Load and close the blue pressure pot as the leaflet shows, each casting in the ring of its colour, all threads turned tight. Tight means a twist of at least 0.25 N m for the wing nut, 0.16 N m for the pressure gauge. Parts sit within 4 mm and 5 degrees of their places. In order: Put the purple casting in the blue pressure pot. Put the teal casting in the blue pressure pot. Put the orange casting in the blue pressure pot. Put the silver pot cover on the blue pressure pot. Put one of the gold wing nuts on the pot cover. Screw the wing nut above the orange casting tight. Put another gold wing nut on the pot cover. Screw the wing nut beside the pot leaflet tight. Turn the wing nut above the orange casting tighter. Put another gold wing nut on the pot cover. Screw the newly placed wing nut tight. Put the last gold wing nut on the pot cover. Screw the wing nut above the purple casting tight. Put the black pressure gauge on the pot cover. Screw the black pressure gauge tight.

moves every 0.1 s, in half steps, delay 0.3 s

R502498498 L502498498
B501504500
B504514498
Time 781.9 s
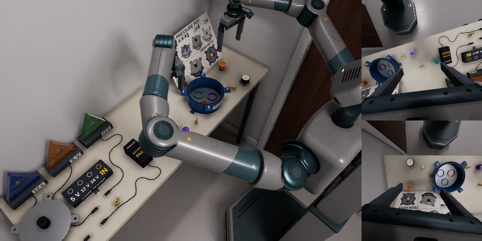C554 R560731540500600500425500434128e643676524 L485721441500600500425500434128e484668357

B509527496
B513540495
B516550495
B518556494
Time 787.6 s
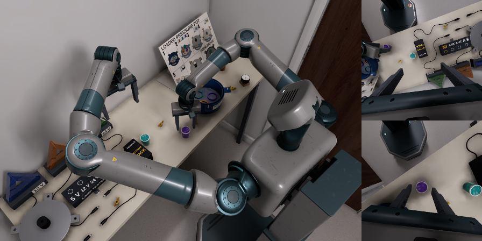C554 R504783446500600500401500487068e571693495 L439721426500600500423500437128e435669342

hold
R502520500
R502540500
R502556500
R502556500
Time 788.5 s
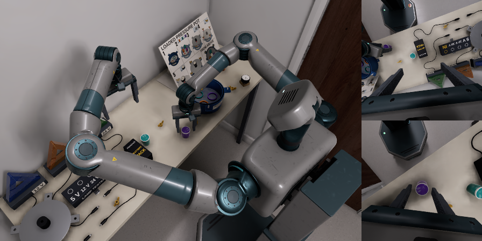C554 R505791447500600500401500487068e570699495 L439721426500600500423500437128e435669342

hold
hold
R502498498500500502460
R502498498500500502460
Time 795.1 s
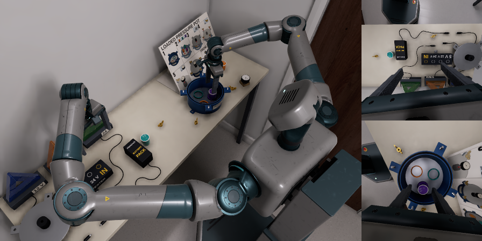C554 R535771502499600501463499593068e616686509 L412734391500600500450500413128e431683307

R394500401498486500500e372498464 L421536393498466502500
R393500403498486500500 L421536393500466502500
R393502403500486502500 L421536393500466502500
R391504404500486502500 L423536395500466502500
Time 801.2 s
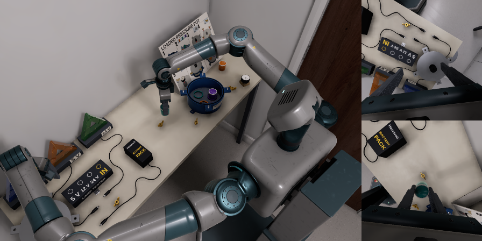C554 R484766467499600500494500600043e568682490 L378750346500600500492500400128e436696285

R612480624500566500500
R607484620500562500500
R600490612500558498500
R590500601500550498500
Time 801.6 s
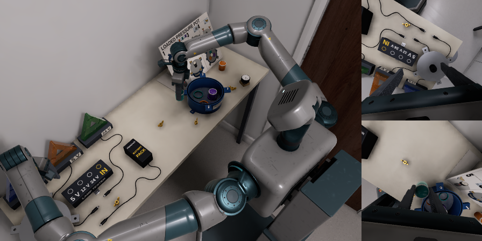C554 R502762487500600500530500595043e588678500 L378750347500600500492500400128e436696285

R576512586502540498500
R559524566502528500500
R542538543
R525542524
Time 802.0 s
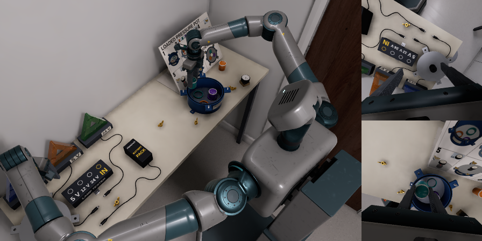C554 R517761505500600499558501582043e602678504 L378750347500600500492500400128e436696285

R515538510
R507526505
hold
R504504501
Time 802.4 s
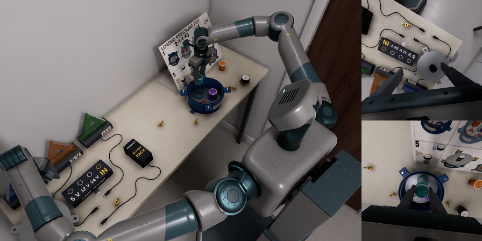C554 R523767512500600500565500576043e607682506 L378750347500600500492500400128e436696285

hold
hold
hold
R502524498e488510500
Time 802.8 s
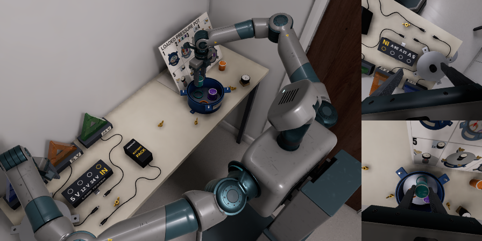C554 R523770512500600500565500576043e607683507 L378750346500600500492500400128e436696285

R502550498e486522502
R502576498
R502588498
R504584499
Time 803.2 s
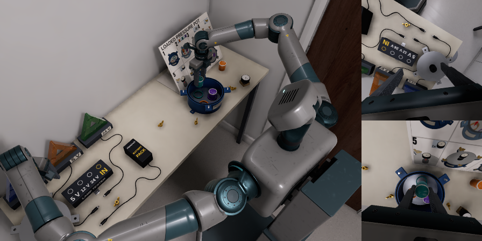C554 R523773512500600500565500576043e606684507 L378750346500600500492500400128e436696285

R504574499
R502554498
R502538498
R502520500
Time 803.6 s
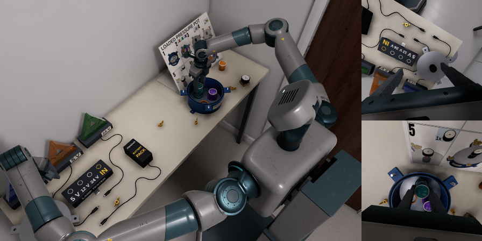C554 R523786512500600500565500576043e605691508 L378750347500600500492500400128e436696285

R502510500
hold
hold
R502500498500500500525
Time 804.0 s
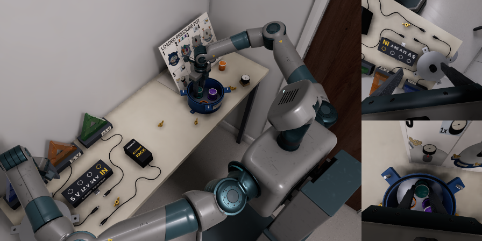C554 R523791512500600500565500576043e604694508 L378750346500600500492500400128e436696285

hold
hold
hold
R504494501
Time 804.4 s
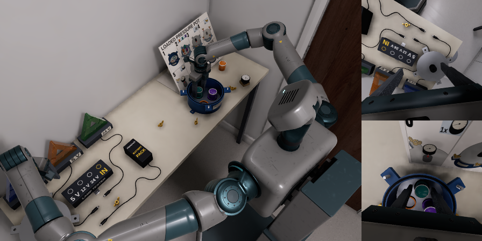C554 R523791512500600500565500576068e604694508 L378750346500600500492500400128e436696285

R504472501
R504448501
R502424500
R504414501
R511416506500504500500e511456494
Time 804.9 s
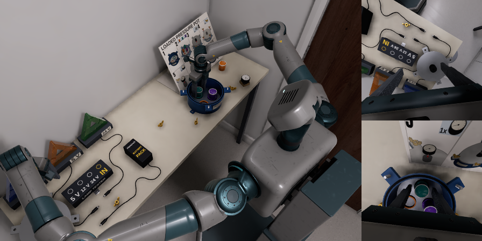C554 R523788512500600500565500576068e604692508 L378750347500600500492500400128e436696285

R524428518500510500500e521458495
R545440537500522500500e536468500
R566452559500534500500
R582466575498542500500
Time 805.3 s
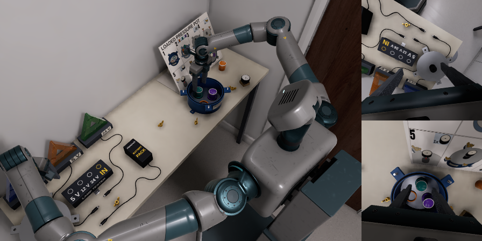C554 R524776513500600500566500575068e607685507 L378750346500600500492500400128e436696285

R588476586498548500500
R587486594500550500500
R584494598500550500500
R577500603500550500500
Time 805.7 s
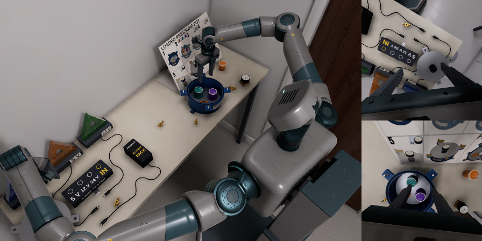C554 R535769524500600500580500560068e617683508 L378750347500600500492500400128e436696285

R573504606500550500500e524510504
R568508612500550498500e508514503
R564510613500550498500
R559514614502548498500
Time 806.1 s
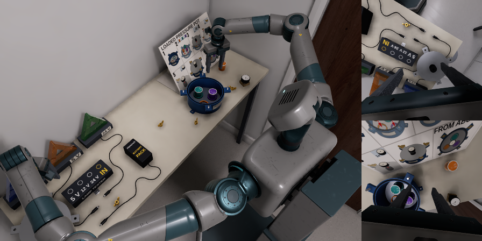C554 R547769539499600499593501536068e626685509 L378750346500600500492500400128e436696285

R554520609502546500500
R547528600502542500500
R540538585502534500500
R529544563502524500500
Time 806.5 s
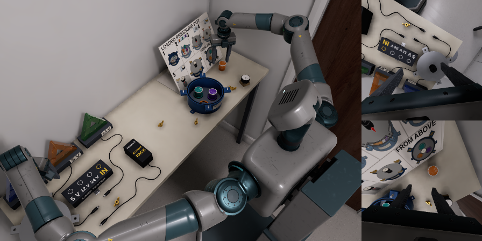C554 R556771557500600499599500510068e625688509 L378750346500600500492500400128e436696285

R518550539
R511544522
R507534509
R504520503
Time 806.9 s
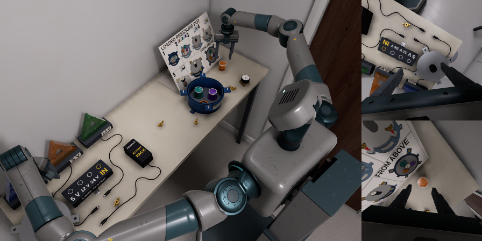C554 R561778569500600499600500494068e622694510 L378750347500600500492500400128e436696285

hold
hold
hold
hold
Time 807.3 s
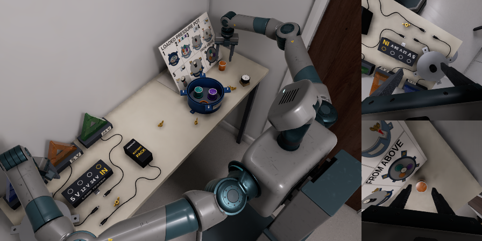C554 R562782570500600500600500494068e621697511 L378750347500600500492500400128e436696285

hold
hold
R502500498
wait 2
R503520496
R501540494
R503554494
R503556496
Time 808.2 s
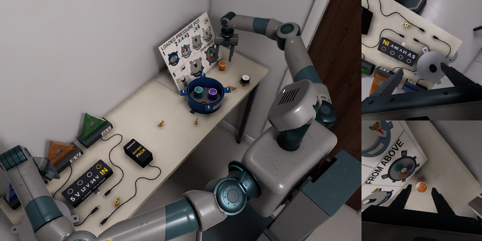C554 R561783570500600500600500494068e621697511 L378750346500600500492500400128e436696285

R502546498
R502534498
hold
R502508498
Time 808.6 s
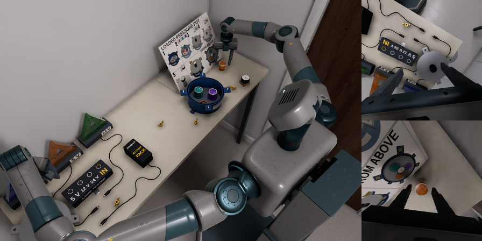C554 R561791569500600500600500494068e620702511 L378750347500600500492500400128e436696285

hold
hold
hold
hold
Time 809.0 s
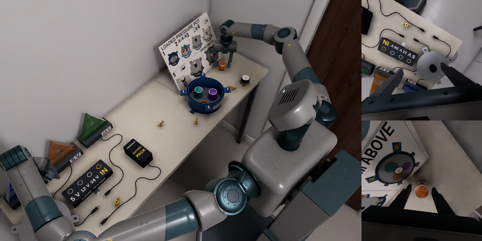C554 R561794569500600500600500494068e620703511 L378750347500600500492500400128e436696285

R502498500500500500460
R502498500500500500460
R502498498500500500460
R502498498500500500490
R502486498500500500490
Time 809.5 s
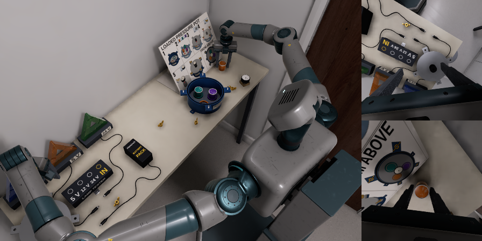C554 R561794570500600500600500494044e620703511 L378750346500600500492500400128e436696285

R501462496500500500490
R495434483
R482414459500502500500e511442496
R470406433500504500500
R459410409500506500500
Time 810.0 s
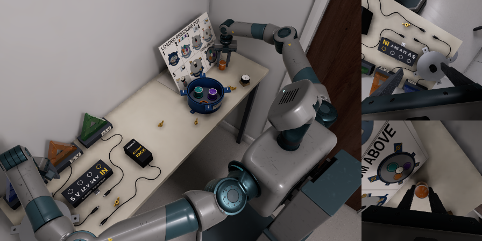C554 R561790569500600500600500494043e621701511 L378750347500600500492500400128e436696285

R454418392
R449428381498506500500
R448436375498506500500
R449444371498506500500e494448487
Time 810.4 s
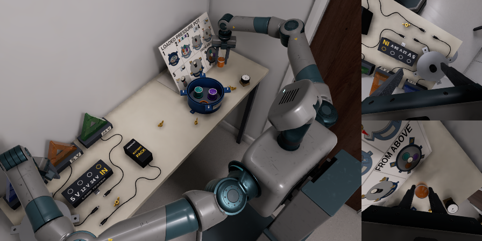C554 R555776557500600501600500491043e625689510 L378750346500600500492500400128e436696285

R452450367498506500500e486452488
R452456363498506500500e480454487
R452462361498506500500e472458488
R452468361498506500500e464460486
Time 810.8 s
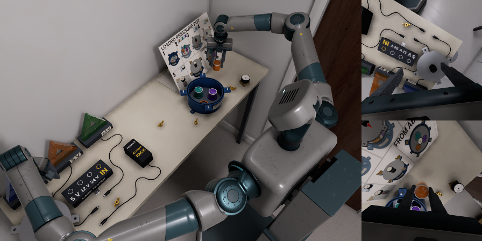C554 R546767537500600501599500488043e625681508 L378750347500600500492500400128e436696285

R452474363498506500500e458462485
R452482365498506500500
R453494373498506502500
R458508388
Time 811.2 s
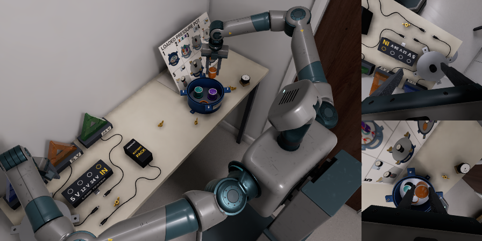C554 R538762516500600501599500485043e621674506 L378750346500600500492500400128e436696285

R469524412
R479540440498502500500
R489544464
R496540483
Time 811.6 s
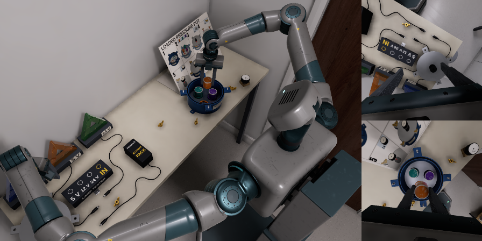C554 R531762498500600501598500482043e613670504 L378750346500600500492500400128e436696285

R501528492
hold
hold
hold
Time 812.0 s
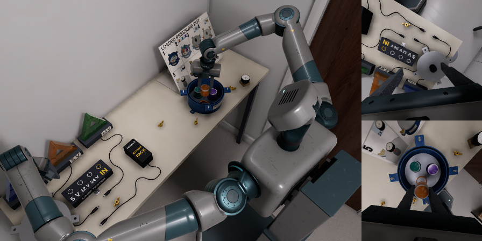C554 R529769494501600500598499482043e609673504 L378750347500600500492500400128e436696285

R502500500
hold
hold
hold
R502522498
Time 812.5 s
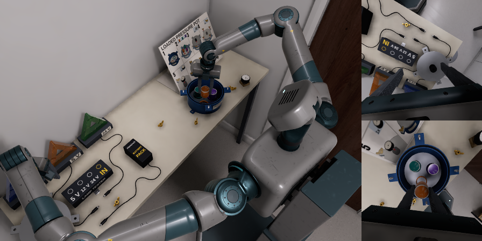C554 R529770493500600500598500482043e609674504 L378750346500600500492500400128e436696285

R502550498
R502576498e480540509
R502588500e476544509
R502584500
R502572498
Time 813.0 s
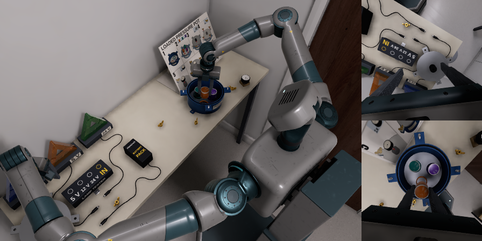C554 R529774493500600500598500482043e608677505 L378750346500600500492500400128e436696285

R502554498
R504538499
R502522500
hold
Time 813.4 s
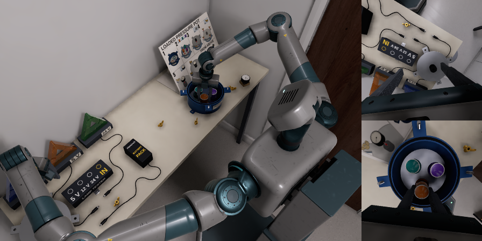C554 R529787493501600500598499482043e605683506 L378750347500600500492500400128e436696285

hold
hold
R504500499500500502525 L489514490500498500460
R504496499 L475532478500498500460
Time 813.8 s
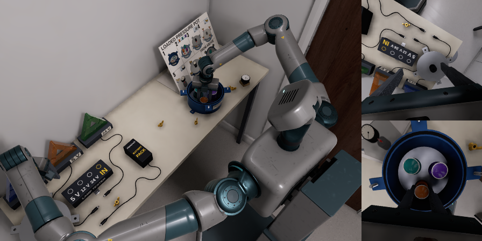C554 R529791493500600500598500482043e604685506 L378750346500600500492500400128e436696285

R504474499 L455554463500496500460
R502444500500500500500 L441568452500494500480
R502416498 L431576447500492500500e490506523
R506400499 L431578447500492500500e487506530
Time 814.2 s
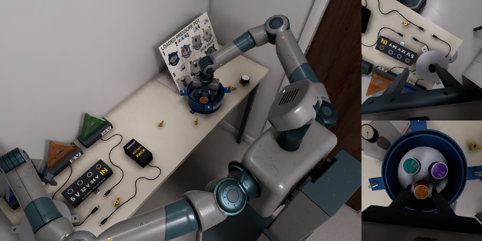C554 R530791493500600500598500482068e605685507 L374754344500600500493500400087e436697285

R526394502 L442576455500492502500e488508528
R550394504 L457574465e490518523
R580398506 L475566478
R602404506 L488558488
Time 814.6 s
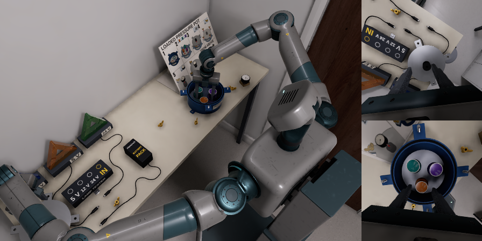C554 R530777493500600500598500482068e609677505 L364767336501600500498501400068e434699289

R616408508e621458488 L497544493
R622412509 L500532498
R624414509
R624414509
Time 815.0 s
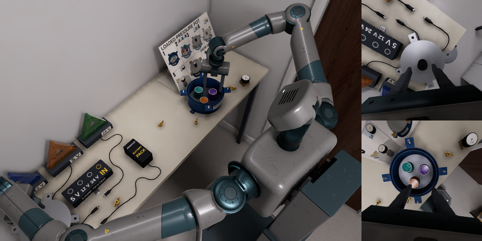C554 R543761494499600500598501481068e626669504 L360777333501600500499500400068e433701290

R624414509
R626414509
R626414509e623504464
R626414509e618506459 L502498498
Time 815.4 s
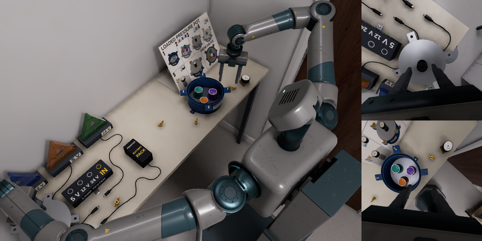C554 R562748496499600500598501481068e647666501 L360779333500600500499500400068e433702290

R624414507500500498500
R624416507
R616422508
R604430508
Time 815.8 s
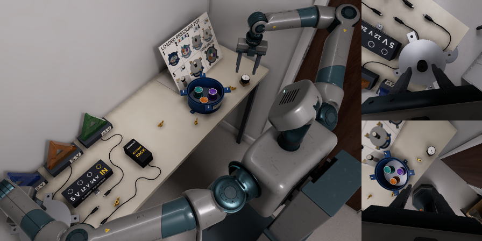C554 R581734497499600500598501481068e668667494 L360779333500600500499500400068e433702290

R580446506
R558460505
R534476501
R518488501
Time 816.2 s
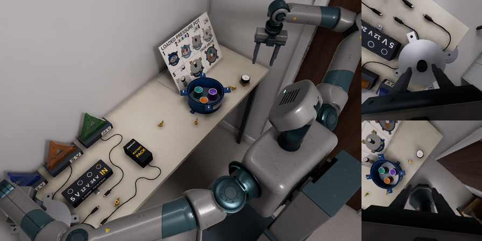C554 R598723498499600500598501482068e682672489 L360779333500600500499500400068e433702291

hold
hold
hold
L502518498
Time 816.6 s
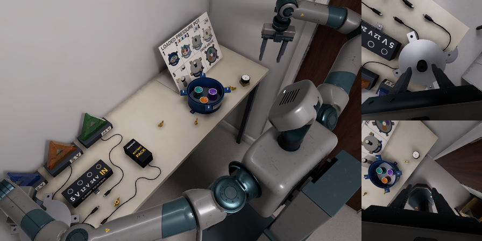C554 R602720499500600500598500482068e684673488 L360779333500600500499500400068e433702291

L500540498
L500556498
L500558500
L500548500
L502534500
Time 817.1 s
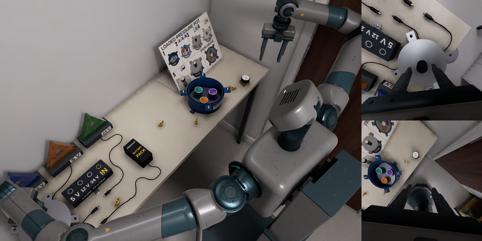C554 R602720499500600500598500482068e684673488 L360784333500600500499500400068e433704291

L502518498
hold
hold
hold
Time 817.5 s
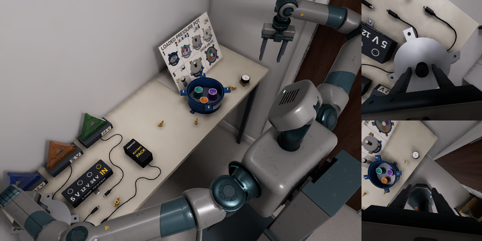C554 R602720499500600500598500482068e684673488 L359791333500600500499500400068e432706292

L502498500500500500460
L502498500500500500460
L504498501500500500460
L504498501500500500490
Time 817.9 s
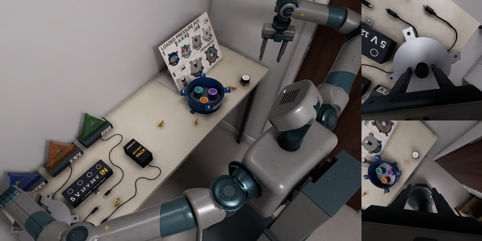C554 R602720499500600500598500482068e684673488 L359791333500600500499500400051e432706292

L504494501500500500490
L504474501500500500490
L507448505
L521420519
L541404539e511470479
L571402563e512470476
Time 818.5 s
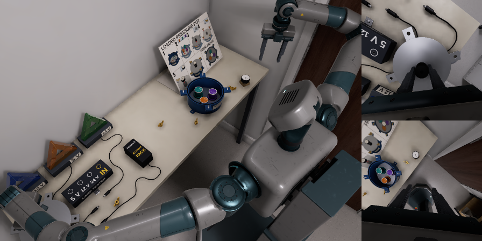C554 R601720499500600500598500482068e684673488 L359791333501600500499500400041e432706292

L594412587502502500500e509474481
L612430604e505478491
L620448613500504500500
L626462618
